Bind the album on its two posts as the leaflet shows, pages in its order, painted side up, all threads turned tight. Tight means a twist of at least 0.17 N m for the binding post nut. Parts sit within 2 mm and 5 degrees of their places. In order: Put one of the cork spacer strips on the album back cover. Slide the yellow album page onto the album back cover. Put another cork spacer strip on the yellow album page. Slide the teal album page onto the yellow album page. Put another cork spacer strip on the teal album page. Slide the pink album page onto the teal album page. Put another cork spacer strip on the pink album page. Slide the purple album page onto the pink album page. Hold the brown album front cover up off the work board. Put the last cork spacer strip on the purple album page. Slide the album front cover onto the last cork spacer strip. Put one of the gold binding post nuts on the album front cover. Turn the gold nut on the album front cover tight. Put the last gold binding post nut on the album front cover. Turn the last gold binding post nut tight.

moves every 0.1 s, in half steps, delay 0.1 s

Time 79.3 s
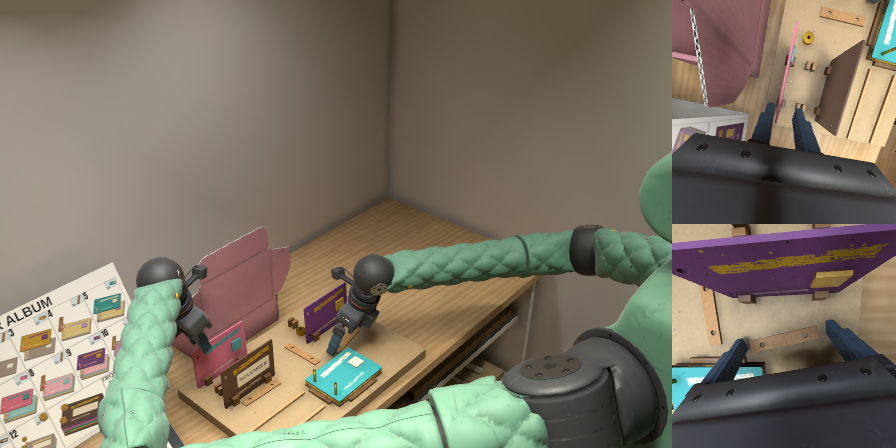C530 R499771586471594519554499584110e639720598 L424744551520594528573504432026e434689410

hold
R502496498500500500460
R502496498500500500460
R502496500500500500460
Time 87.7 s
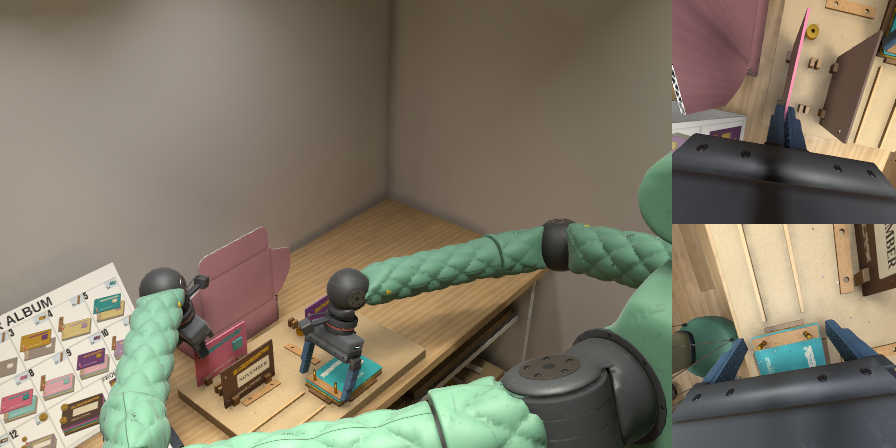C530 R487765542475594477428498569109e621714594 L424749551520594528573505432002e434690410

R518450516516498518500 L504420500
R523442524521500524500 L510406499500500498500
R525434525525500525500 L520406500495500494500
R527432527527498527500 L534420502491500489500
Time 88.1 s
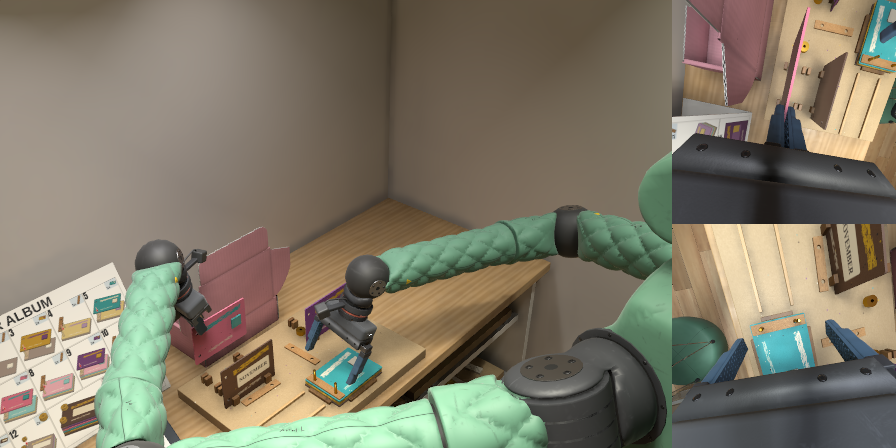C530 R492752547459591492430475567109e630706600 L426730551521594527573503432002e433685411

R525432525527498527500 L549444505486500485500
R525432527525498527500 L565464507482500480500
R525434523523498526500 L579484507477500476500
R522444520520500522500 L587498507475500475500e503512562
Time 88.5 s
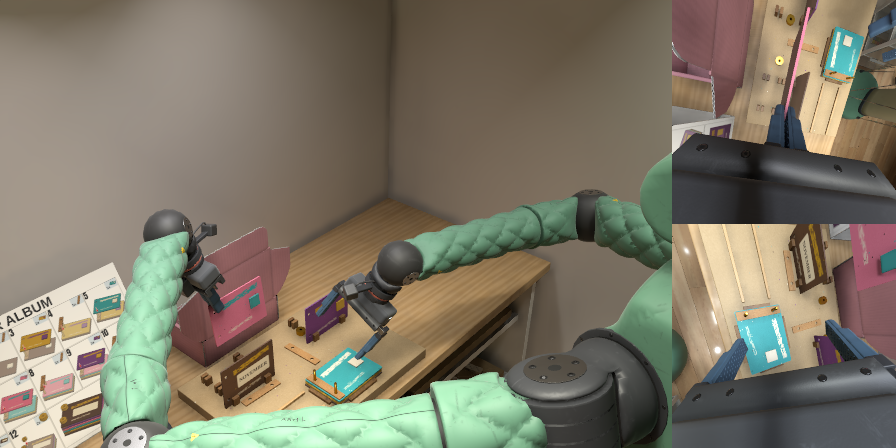C530 R496739552443582506436451559109e639702604 L437722552533593517573486433002e433684417

R518452516518500518500 L589508508475500473500e505514562
R513464511514500515500 L589512506475500473500
R511476507509500509500 L589514506475500473500
R506488501 L591514508475500473500
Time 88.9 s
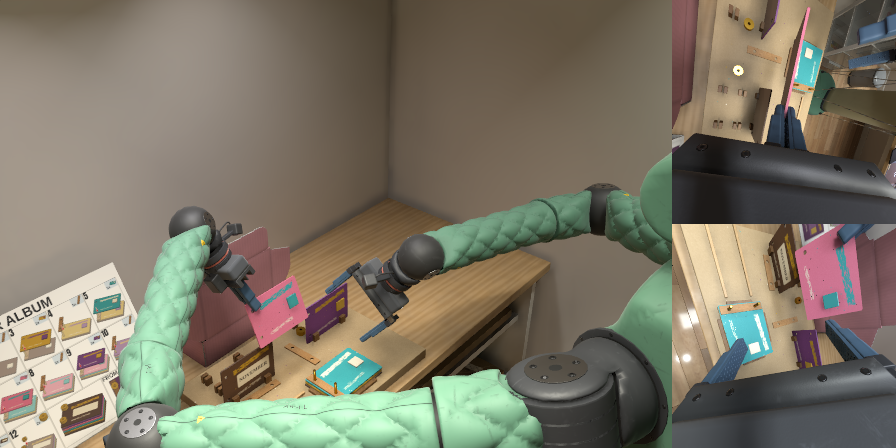C530 R500730556433572516443436552109e646699607 L459725555553585497566456439002e434688429

R504494500500500502500 L589512508477500474500
R502496498 L589512508477500474500
L583510507477500474500
L571508506480500478500
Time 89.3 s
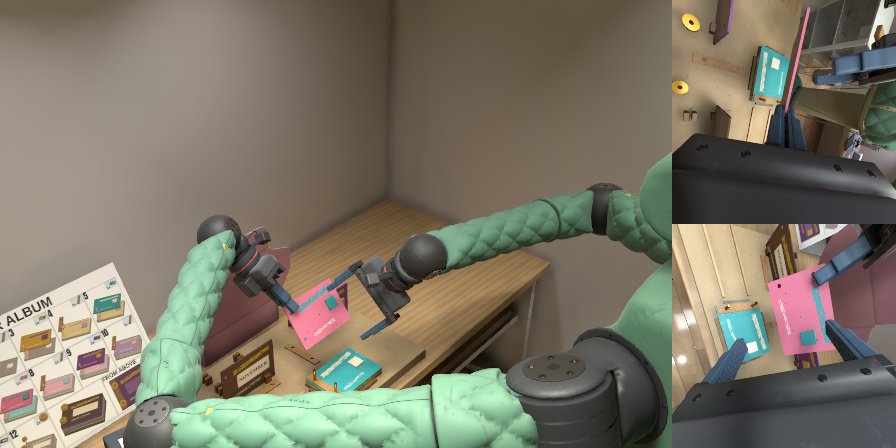C530 R500729556432572516444436552109e647699607 L475728557567573485557436448002e436693437

L559506506484500482500
L543502503489500487500
L528500501493500491500
L514498500
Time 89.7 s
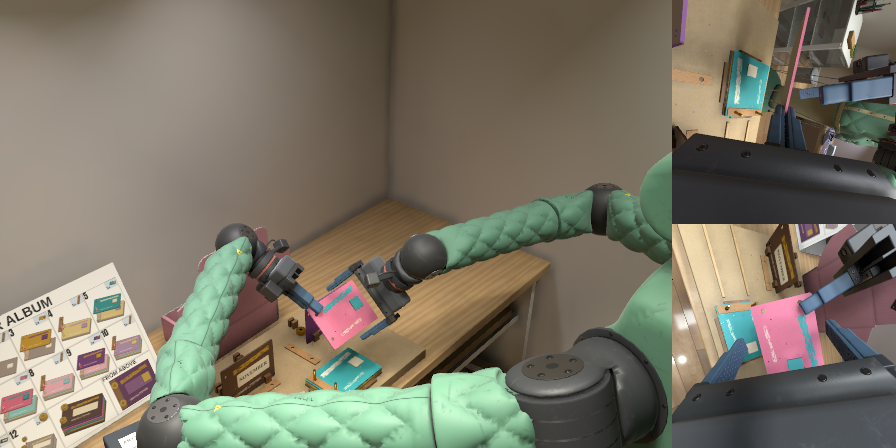C530 R500729556432572516444436552109e646699607 L486730558575562477548424455002e438698443

hold
L504496500
hold
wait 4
R501506506
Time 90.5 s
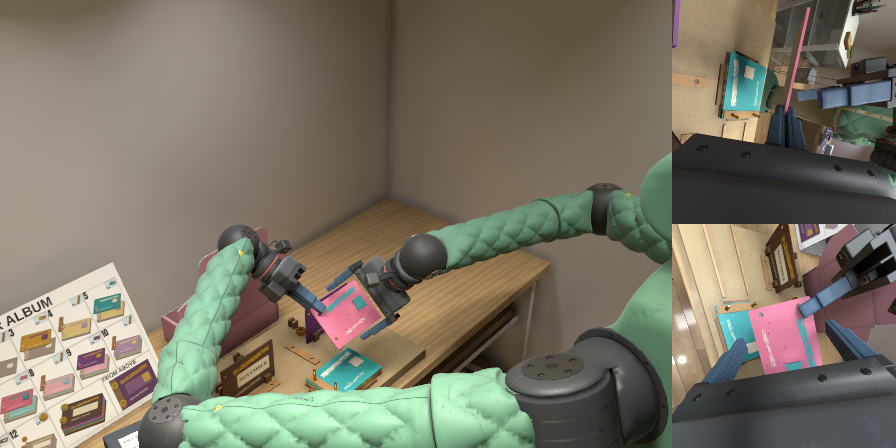C530 R500729556432572516444436552109e647699607 L487730558576561477547424456002e438699444

R497514510502500500500
R495518513 L502496500498500500500
R495518513
R495516513
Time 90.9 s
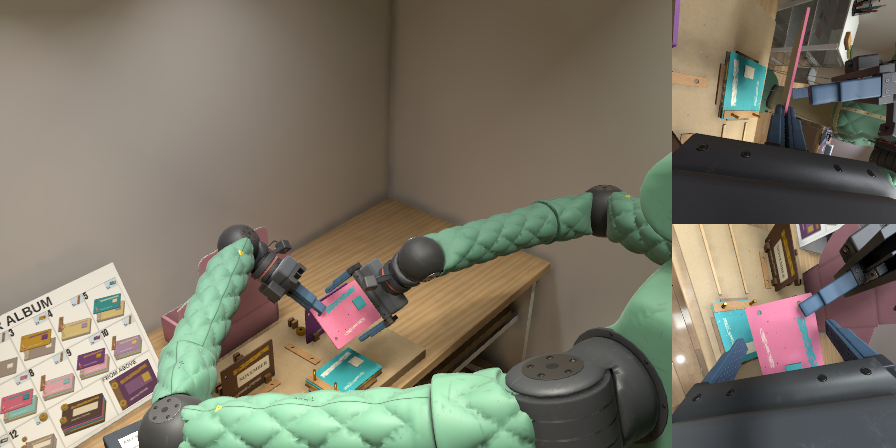C530 R498733558432572517444435551109e647701607 L487730558576560476547423457002e438699444

R495512509
hold
hold
R502498498500500500460
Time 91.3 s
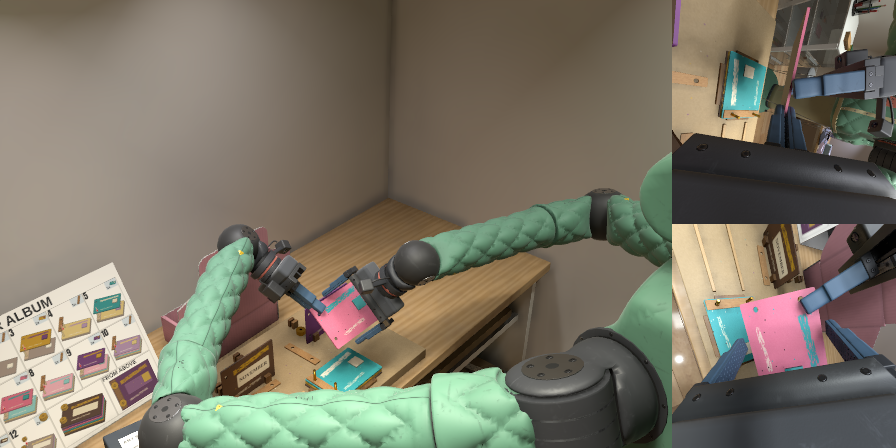C530 R497735560432572517444435551109e647702606 L487730558576560476547423457002e438699444

R502498500500500498460
R504496500500500500460
R504496500500500500490
R504496500500500500490
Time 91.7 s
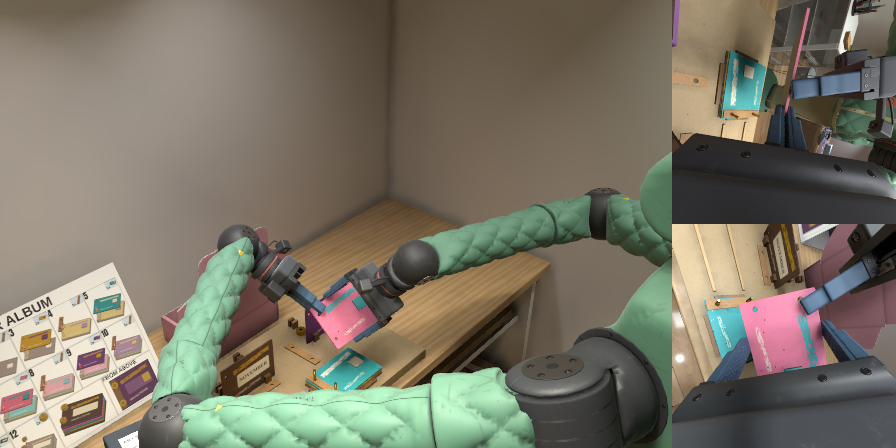C530 R497735560433572516443436551099e646702606 L487730558576560476547423457002e438699444

R504496498500500500490
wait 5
L502496500502500500523
hold
hold
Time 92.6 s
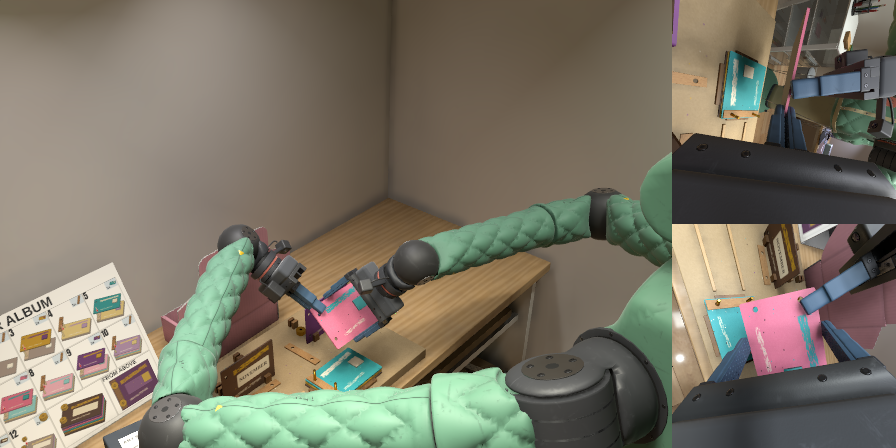C530 R497735560433572517443436551099e646702606 L487730558576560476547423456002e438699444

hold
R502498500
hold
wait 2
L492488501
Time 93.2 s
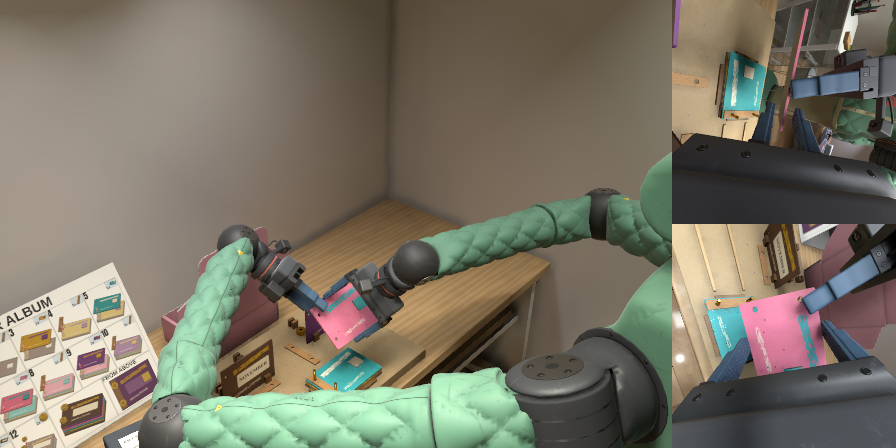C530 R497736560433572516443436551099e646702606 L487730558576560477547423456025e438699444

L481480506500500502500
R504502498498500496500 L467482510505500506500
R504508496493500493500 L459488511509500511500e500484514
R503518494487500487500 L455500511514500517500
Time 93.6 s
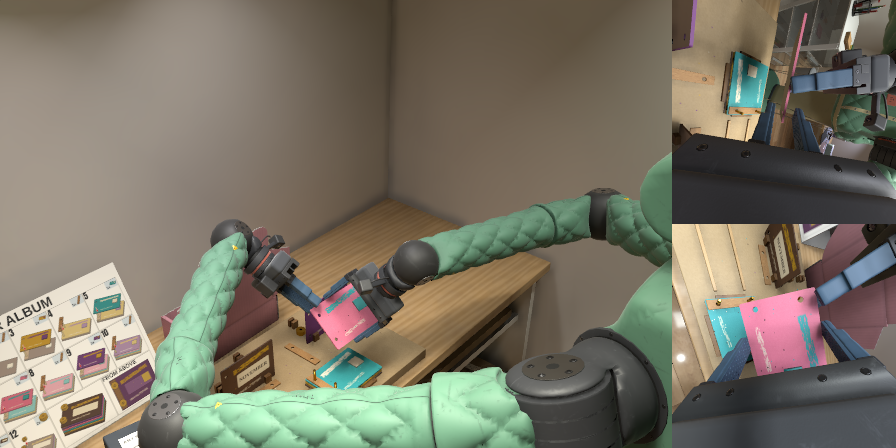C530 R497736560434573516442437552099e646702606 L482727559575562477548425455025e438697445

R503526490482500482500 L453514511520500522500
R505534489477500476500e473496495 L453522509523498526500
R505538487475500473500 L451526509525498527500
R505536487475500473500 L453526511527500529500
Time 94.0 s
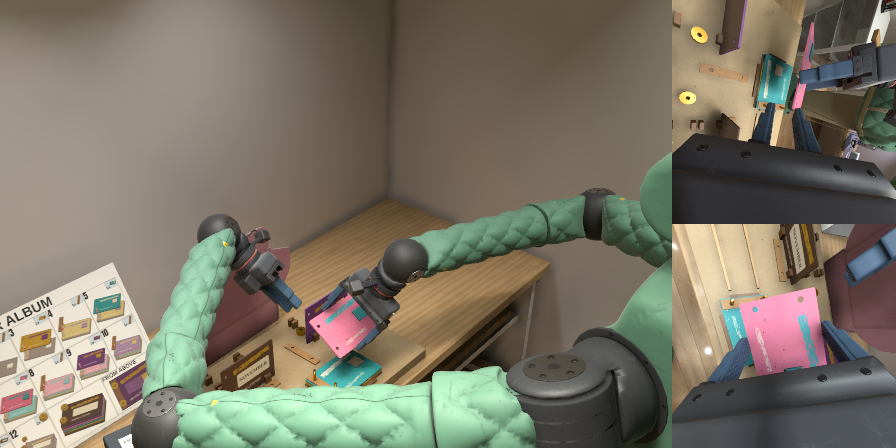C530 R497742558444583506435452559099e643701606 L471730562565575487559440446025e437694442

R505536487475500473500 L453528511527500529500
R507536489475500475500 L453524509525500527500
R507534487475500477500 L453524511525500527500
R507528489480500478500 L451522511525500529500
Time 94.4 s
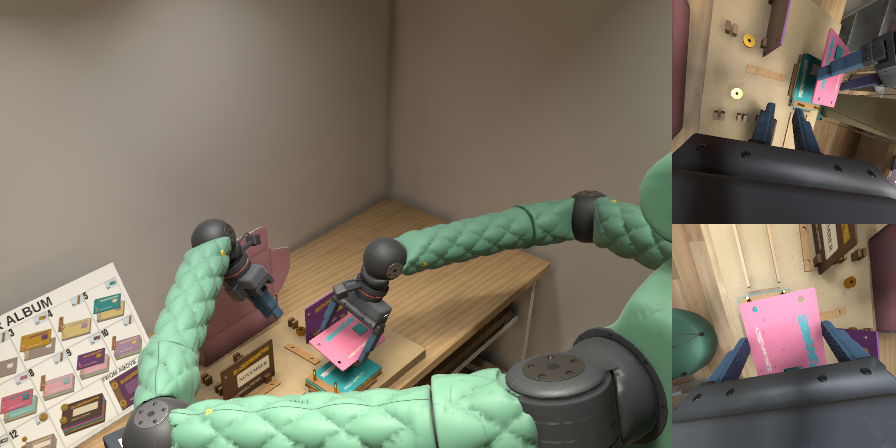C530 R498751555463592489428479566099e637703604 L460737564548588503569465437025e436693436

R505520491484500484500 L455520509523500528500
R503514492489500489500 L463516508520500522500
R504508496493500491500 L469514507518500518500
R504502498 L478510504513498513500
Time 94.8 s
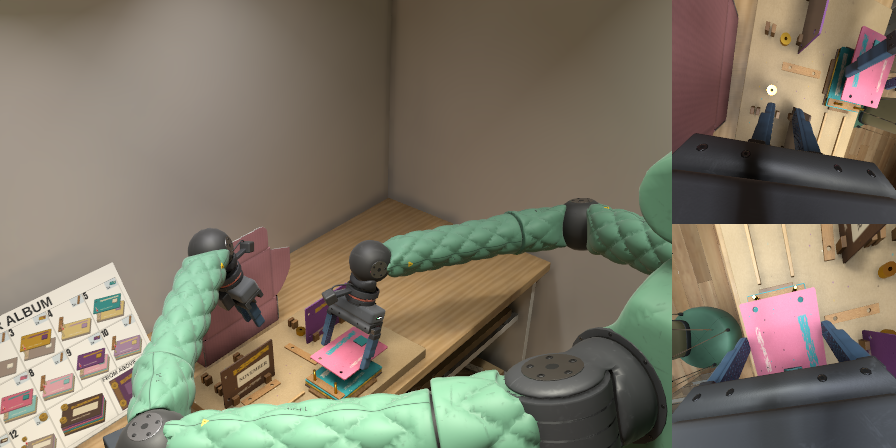C530 R498757553476594476426498568099e633706601 L449743567529594520573492432025e435693428

L488504503507498509500
L496498500505500506500
L500496500
hold
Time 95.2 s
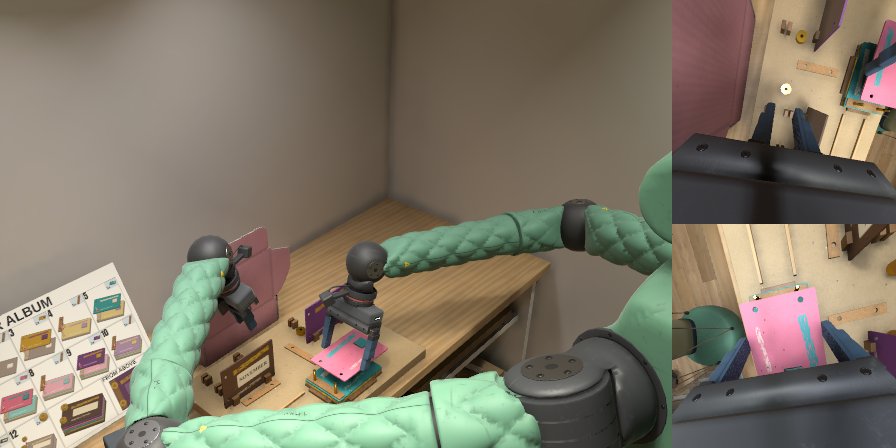C530 R498757553477594476426500568099e633706601 L446744568523594525574500432025e435693426

hold
R495498492
R488500485
R488500483
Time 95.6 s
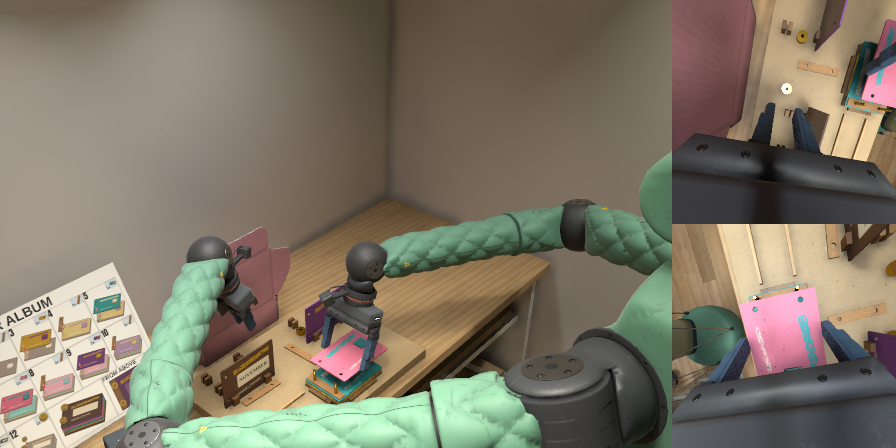C530 R498757553477594475426500568099e632706601 L446744568523594526574500432025e435693426

R491500487
R495502492 L504496500
R500502496
R502506500
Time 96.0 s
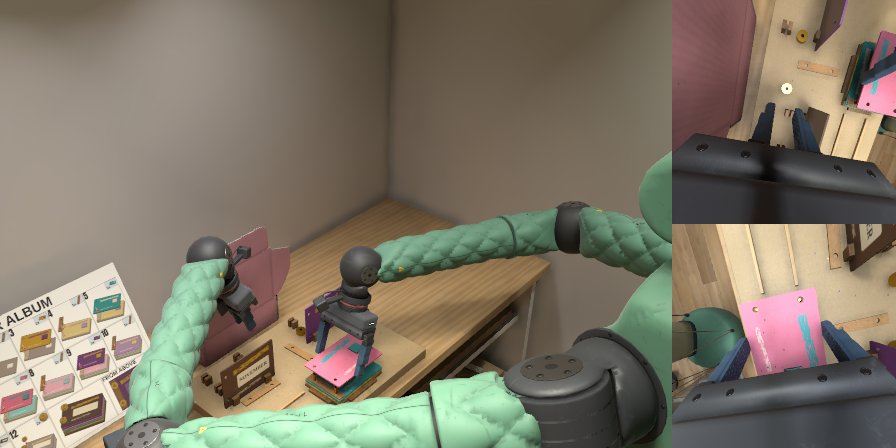C530 R495758550477594476426500568099e629707600 L446744568523594526574500432025e435693426

R502510500
R502512500
R502512500
R504510500
